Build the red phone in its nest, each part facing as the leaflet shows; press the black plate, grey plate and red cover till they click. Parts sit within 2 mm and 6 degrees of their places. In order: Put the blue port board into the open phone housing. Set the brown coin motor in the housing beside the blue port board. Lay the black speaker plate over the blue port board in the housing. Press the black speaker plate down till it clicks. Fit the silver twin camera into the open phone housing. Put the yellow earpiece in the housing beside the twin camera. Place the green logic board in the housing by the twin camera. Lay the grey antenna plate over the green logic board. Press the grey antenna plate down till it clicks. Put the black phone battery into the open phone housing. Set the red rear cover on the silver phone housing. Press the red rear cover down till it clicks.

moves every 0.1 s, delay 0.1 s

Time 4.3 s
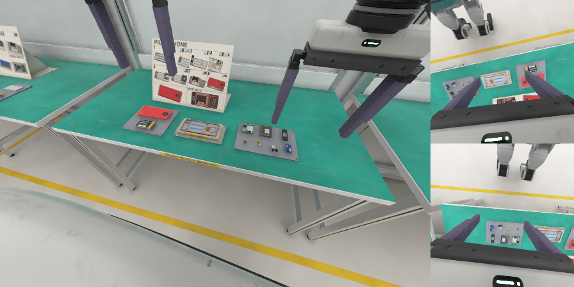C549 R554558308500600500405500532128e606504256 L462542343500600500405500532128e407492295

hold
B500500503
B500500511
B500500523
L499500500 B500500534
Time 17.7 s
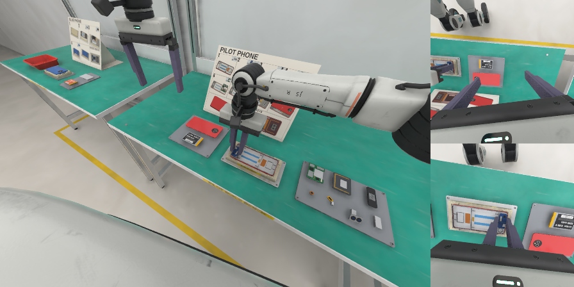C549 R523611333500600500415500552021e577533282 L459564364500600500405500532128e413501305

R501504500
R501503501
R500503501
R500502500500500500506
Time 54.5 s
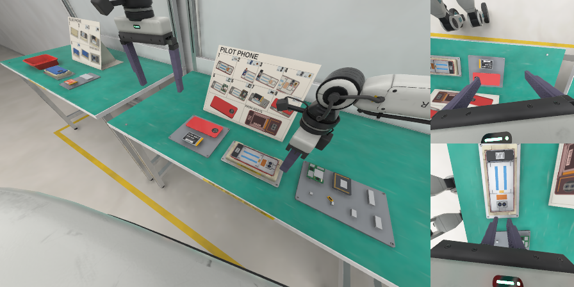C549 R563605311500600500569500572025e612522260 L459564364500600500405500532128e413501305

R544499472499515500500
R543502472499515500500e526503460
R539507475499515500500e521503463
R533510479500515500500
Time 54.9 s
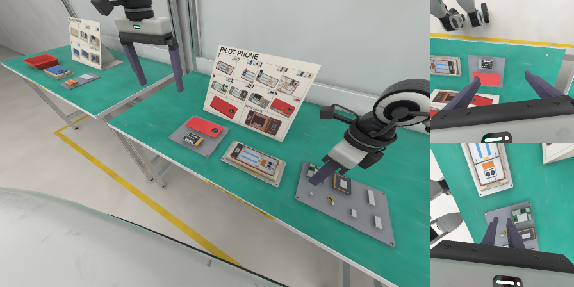C549 R584606298499600500586500552025e628524238 L459564364500600500405500532128e413501305

R525512484500514500500
R518512489499513499500
R510510494499510499500
R505508497500507500500
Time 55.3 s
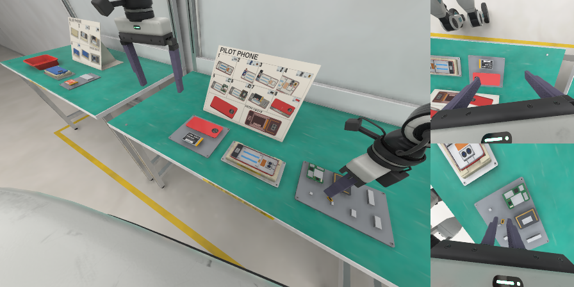C549 R592610293500600500594500535025e631526231 L459564364500600500405500532128e413501305

R502504498500504500500
hold
hold
hold
R499507501500499500500
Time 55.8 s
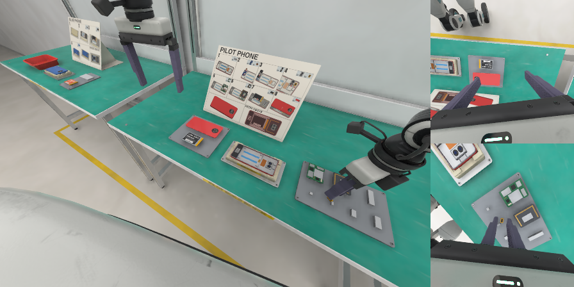C549 R593612292500600500595500531025e632527229 L459564364500600500405500532128e413501305

R499513501500498499500
R500511500
R500507500
R500505500
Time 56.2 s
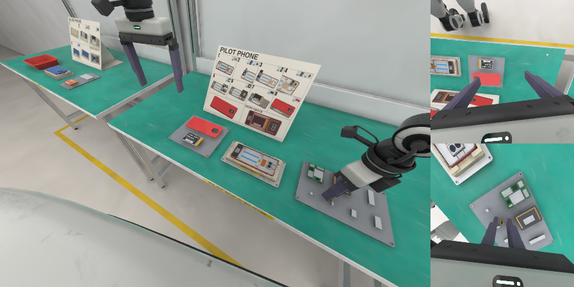C549 R593616292501600500595499532025e631529231 L459564364500600500405500532128e413501305

R500505500
R500504500
R500502500
R500501500
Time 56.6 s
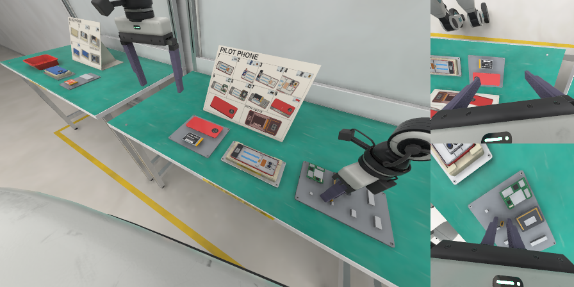C549 R593618292501600500595499532025e631529231 L459564364500600500405500532128e413501305

R500501500500500500483
hold
hold
hold
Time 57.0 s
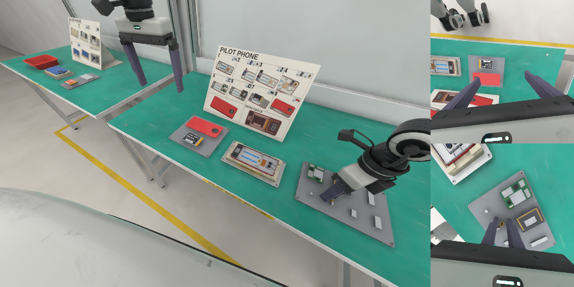C549 R593618292501600500595499532025e631529231 L459564364500600500405500532128e413501305

hold
hold
R500499500
R500496500
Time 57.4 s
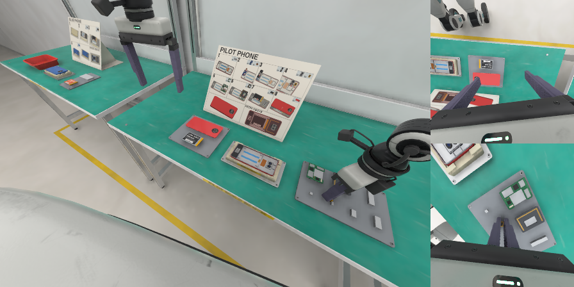C549 R593618292501600500595499532009e631529231 L459564364500600500405500532128e413501305

R500491500
R500483500
R500479500
R500485500
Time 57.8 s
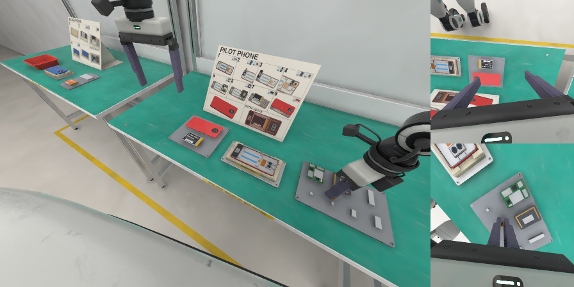C549 R593613292501600500595499532009e631528230 L459564364500600500405500532128e413501305

R500495500
hold
hold
R495498503499504500500e497494506
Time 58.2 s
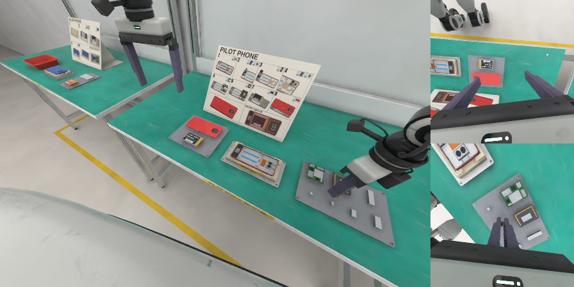C549 R593610292501600500595499532009e631527230 L459564364500600500405500532128e413501305

R490495507499510500500
R484493512500514500500
R479492516500515500500
R473494519500516500500
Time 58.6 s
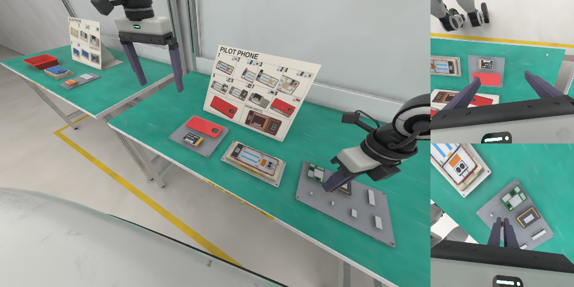C549 R588608296500600500599500517009e629524234 L459564364500600500405500532128e413501305

R470495521500517500500
R469497522500516500500
R468499523501516500500
R468501522501517501500e477495529
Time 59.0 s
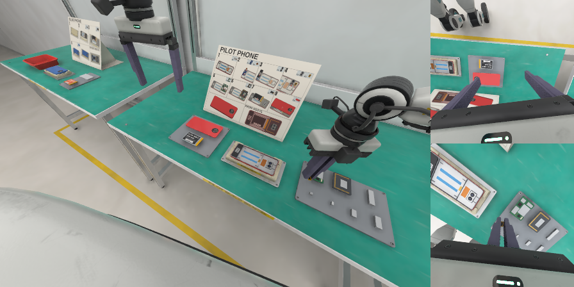C549 R573606307501600499599499489009e619522251 L459564364500600500405500532128e413501305

R469502522500517501500
R472504520501516500500
R476506517501516500500
R482507513500515500500
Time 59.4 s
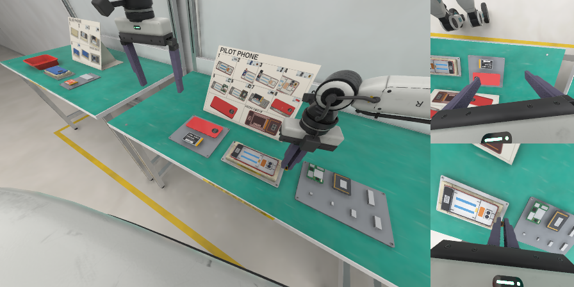C549 R560608316500600499593500464009e609521262 L459564364500600500405500532128e413501305

R487508510500513500500
R493507506501511500500
R497505503501508500500
R499503501
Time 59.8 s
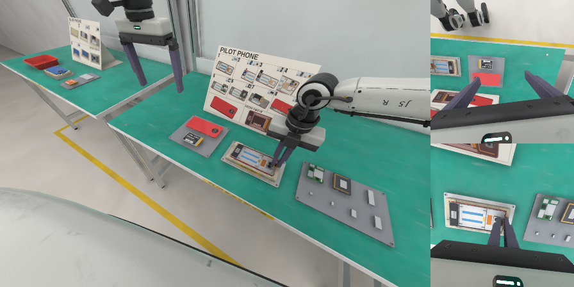C549 R556610319500600499586500449009e606523266 L459564364500600500405500532128e413501305

R500501500500501500500
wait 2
R500501500
R499502500
R499503499
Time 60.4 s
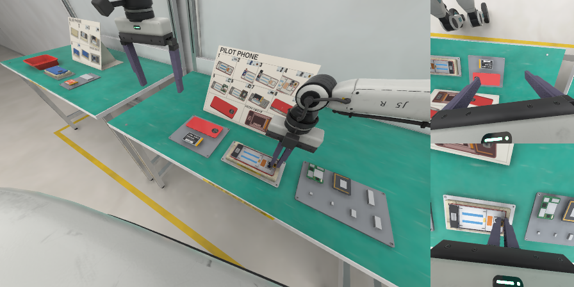C549 R556611319500600499585500448009e605523266 L459564364500600500405500532128e413501305

R500502499
R501502500
R500502500501500500507
hold
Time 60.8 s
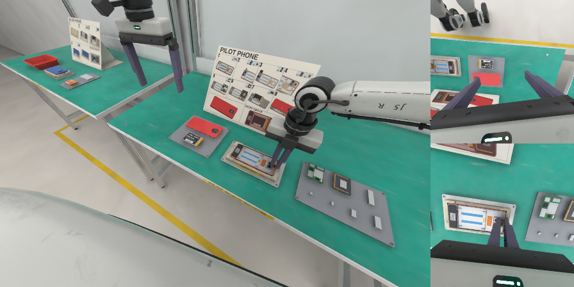C549 R556612318500600500585500448009e606523266 L459564364500600500405500532128e413501305

R500500500
hold
hold
hold
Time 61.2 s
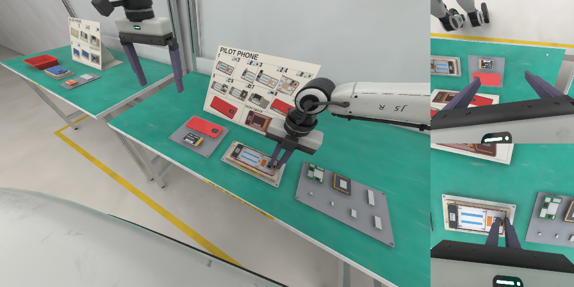C549 R556612318500600500585500448016e606523266 L459564364500600500405500532128e413501305

hold
R500498500
R500495500
R499492500
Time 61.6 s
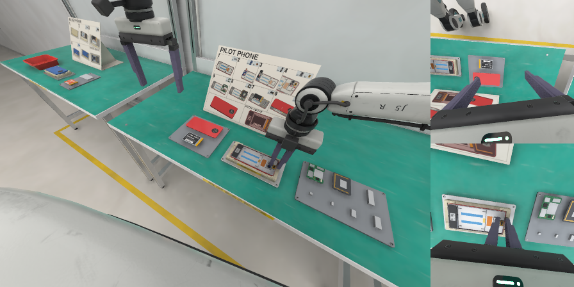C549 R556611318500600500585500448016e606523266 L459564364500600500405500532128e413501305

R499491500
R500494500
hold
hold
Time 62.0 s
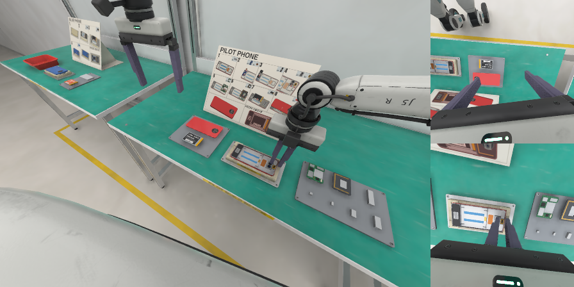C549 R556609318500600500585500448016e606522266 L459564364500600500405500532128e413501305

R502498500500495500540
R505496499500489500540
R509494499500485500540
R512493498500482500540
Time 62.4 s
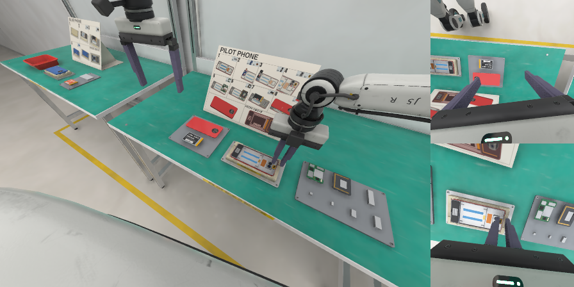C549 R558607318500600500592500460022e607522264 L459564364500600500405500532128e413501305

R515493498500481500540
R517494497500481500540
R518496497499482500500
R519497497499482500500
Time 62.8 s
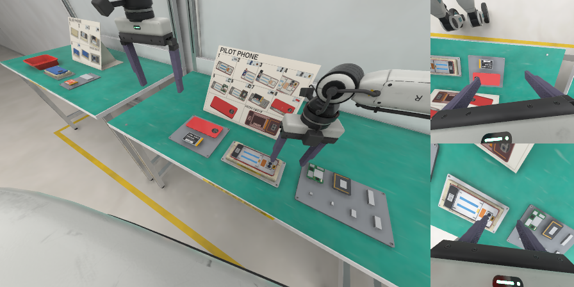C549 R564605317500600500599500485083e611522261 L459564364500600500405500532128e413501305

R519498497500482500500
R519498498500481500500
R519499498500481500500
R519500497500482500500e508500490
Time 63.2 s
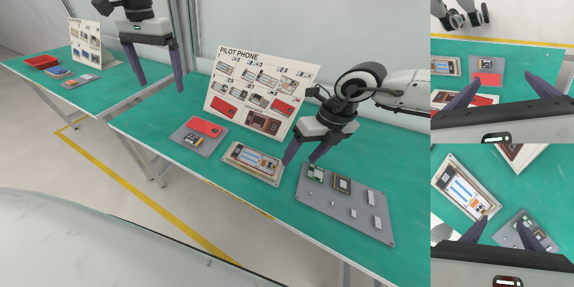C549 R574604316500600500599500517083e617523255 L459564364500600500405500532128e413501305

R519502497500482500500e508500490
R519502497500481500500
R518503497500481500500
R518504497500482500500
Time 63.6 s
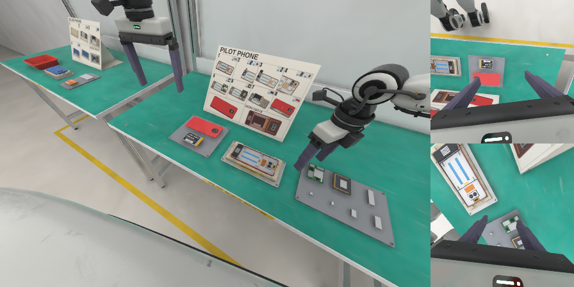C549 R582605314499600500590500544083e620524251 L459564364500600500405500532128e413501305

R518506497500482500500
R517508497500482500500
R514510498500481500500
R511510499500481499500
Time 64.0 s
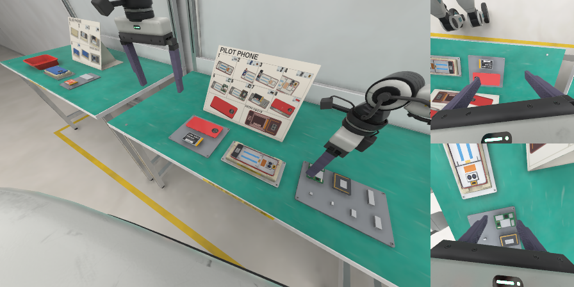C549 R589608313499600500573501568083e623527247 L459564364500600500405500532128e413501305

R508509499500483499500
R505507499500485500500
R503505500500488500500
R501503500500491500500
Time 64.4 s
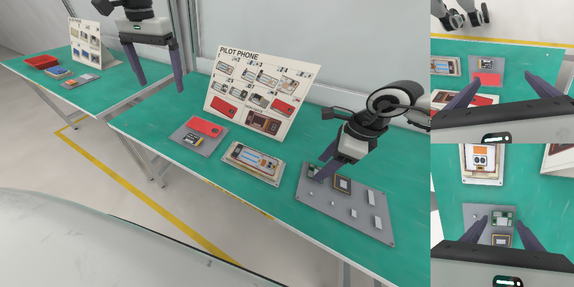C549 R592611313500600500556500583083e624529246 L459564364500600500405500532128e413501305

hold
hold
hold
R499505500
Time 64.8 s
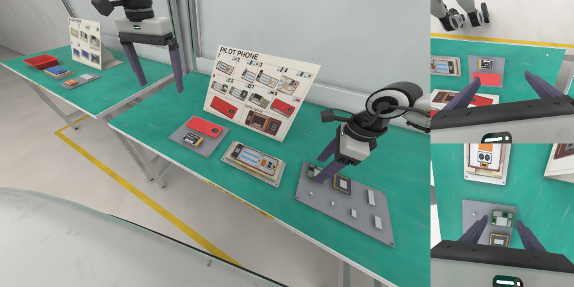C549 R592612313500600500553500585083e624529246 L459564364500600500405500532128e413501305

R499509500
R499509500
R500507500
R500505500
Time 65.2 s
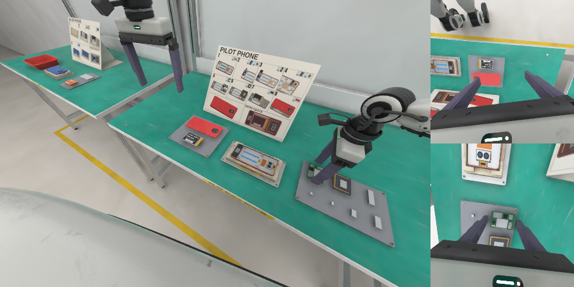C549 R592615313500600500553500585083e624531247 L459564364500600500405500532128e413501305

R500503500
hold
hold
R500500500500500500483
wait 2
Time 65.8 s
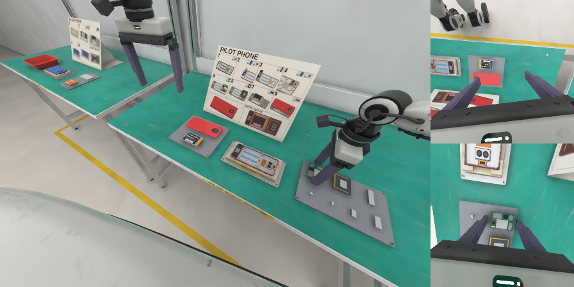C549 R592616313500600500553500585083e624531247 L459564364500600500405500532128e413501305

hold
hold
hold
R500498500
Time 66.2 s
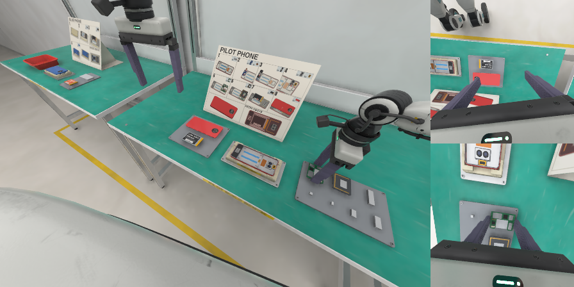C549 R592616313500600500553500585069e624531247 L459564364500600500405500532128e413501305

R500494500
R500489500
R500485500e499490499
R500487500
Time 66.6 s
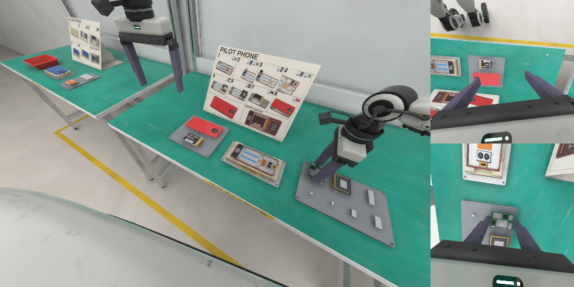C549 R592613313500600500553500585069e624530247 L459564364500600500405500532128e413501305

R500494500
hold
hold
R494497501
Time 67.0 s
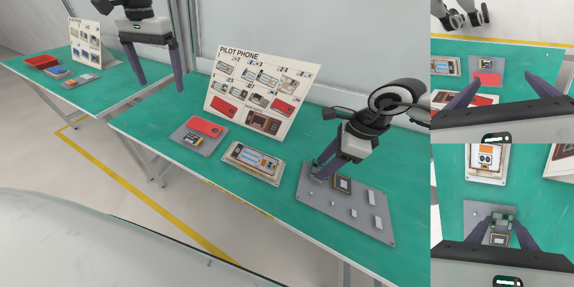C549 R592610313500600500553500585069e624528246 L459564364500600500405500532128e413501305

R486494502
R477492503
R470492505
R463494506500499500500
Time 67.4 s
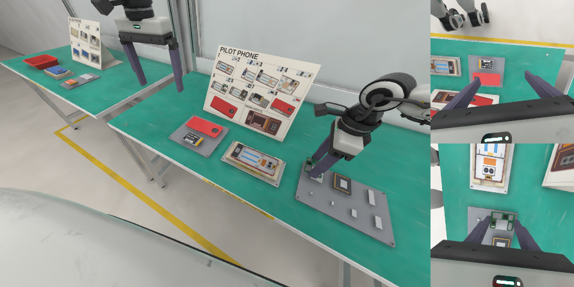C549 R582607314500600500553500585069e621526251 L459563364500600500405500532128e413501305

R458496507
R456498507
R457500507
R461504506
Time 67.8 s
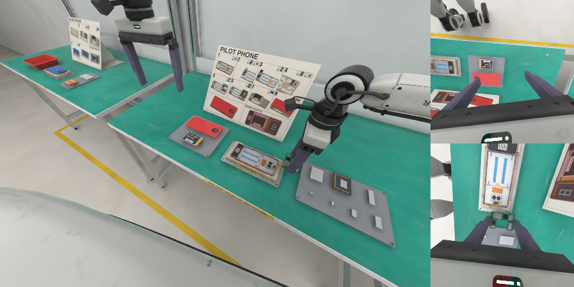C549 R566606317500600500552500585069e614525259 L459564364500600500405500532128e413501305

R466506505e479498518
R474507504e483499514
R482508503
R490508502
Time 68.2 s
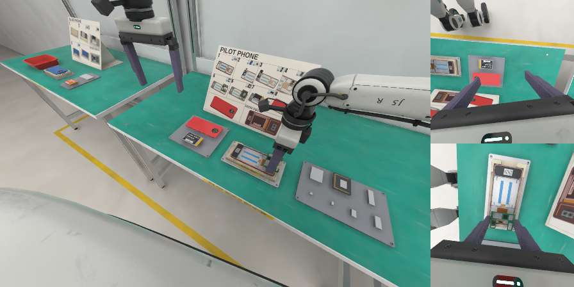C549 R553609319500600499552500585069e605525267 L459564364500600500405500532128e413501305

R495506501
hold
hold
R500500500
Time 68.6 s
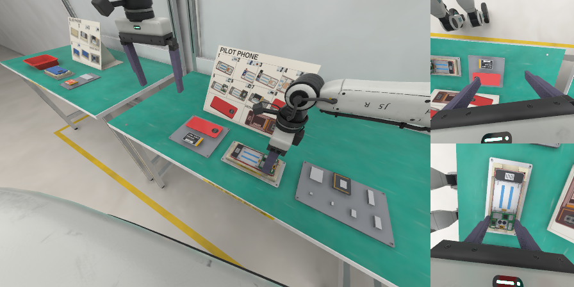C549 R550611320500600500552500585069e603527269 L459564364500600500405500532128e413501305

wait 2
R500501501
R501502501501500499500
R501503500
R500503500
hold
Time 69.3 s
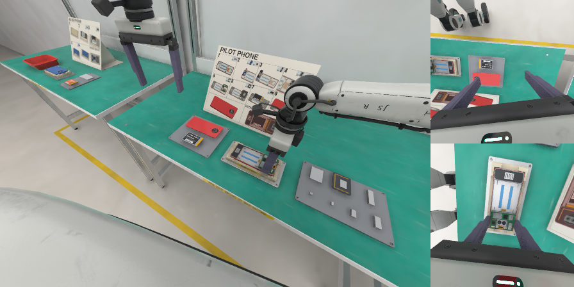C549 R551612320501600501552499585069e603527269 L459564364500600500405500532128e413501305

R500501500500500500506
R500501500
hold
hold
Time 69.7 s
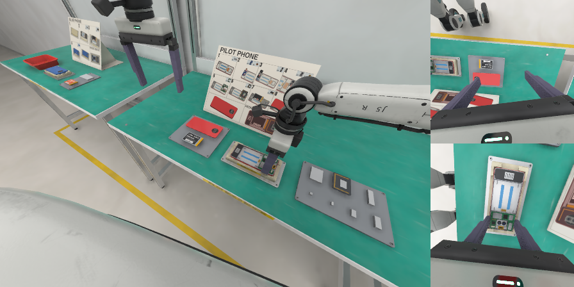C549 R551612320501600501552499585075e603527269 L459564364500600500405500532128e413501305

hold
R500498500
R500495500
R500492500
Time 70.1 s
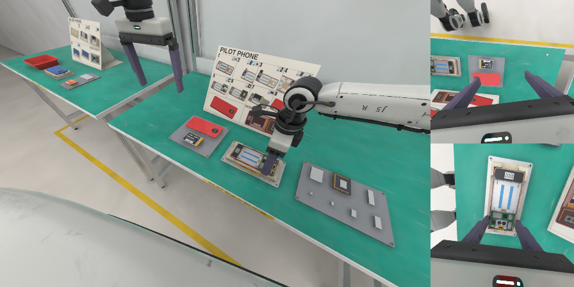C549 R551612320501600501552499585075e603527269 L459564364500600500405500532128e413501305

R500491500
R500494500
hold
hold
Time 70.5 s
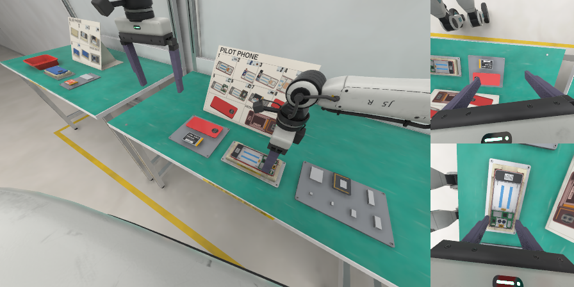C549 R550609320501600501552499585075e603526269 L459564364500600500405500532128e413501305

R507496498500500500509
R516492496
R526491493
R535492490
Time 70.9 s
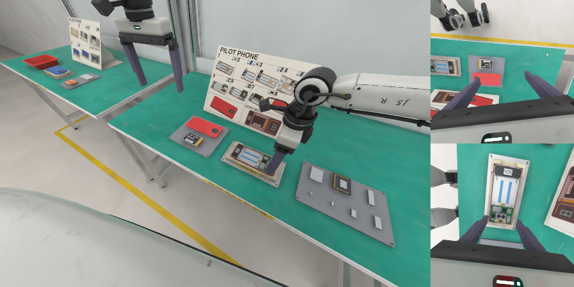C549 R555607319501600501552499585084e606525266 L459564364500600500405500532128e413501305

R543493487499500500500
R548495486
R550497486
R550499486
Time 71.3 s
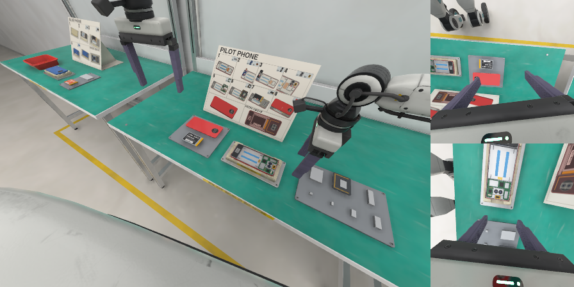C549 R577604312500600500552500585084e620525251 L459564364500600500405500532128e413501305

R550502485e521503468
R549505485499500500500e518503469
R544508487e514505474
R538510490
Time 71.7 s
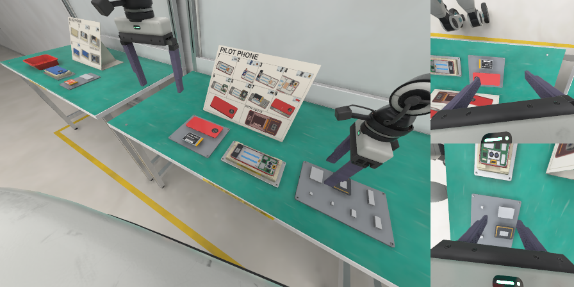C549 R598606306500600500552500585084e628527238 L459564364500600500405500532128e413501305

R529512492
R520512494
R512510496
R506506499
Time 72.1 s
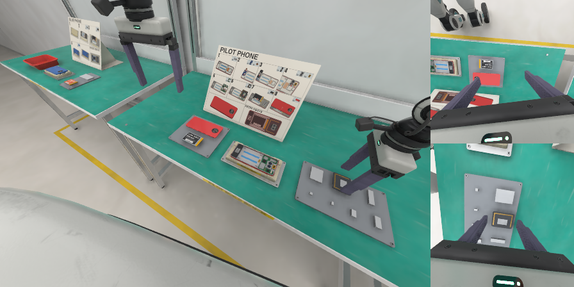C549 R608611303500600500552500585084e631530233 L459564364500600500405500532128e413501305

R502503500
hold
hold
hold
R500505500
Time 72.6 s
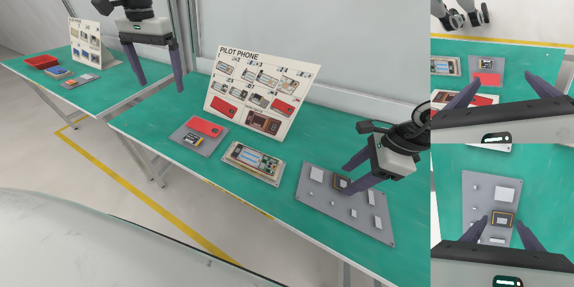C549 R609612303500600500552500585084e631530232 L459564364500600500405500532128e413501305

R500510500
R500510500
R500507500
R500504500
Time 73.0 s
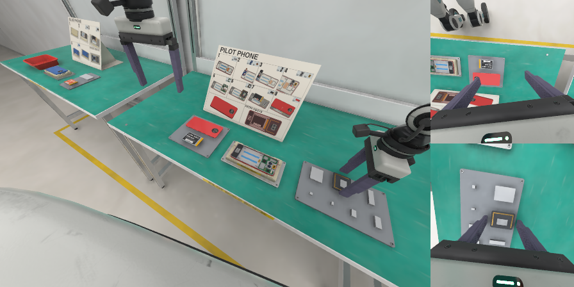C549 R609615303500600500552500585084e631531233 L459564364500600500405500532128e413501305

R500503500
hold
hold
R500500500500500500483
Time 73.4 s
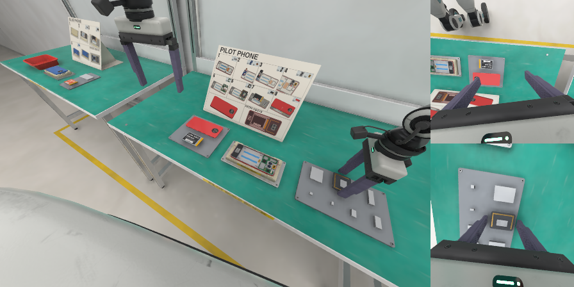C549 R609616303500600500552500585084e631532233 L459564364500600500405500532128e413501305

hold
hold
hold
R500499500
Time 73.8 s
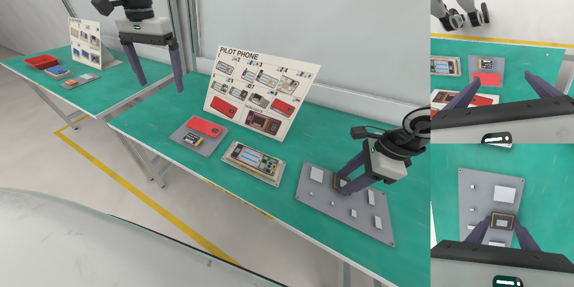C549 R609616303500600500552500585068e631532233 L459564364500600500405500532128e413501305

R500496500
R500492500
R500487500
R500484500
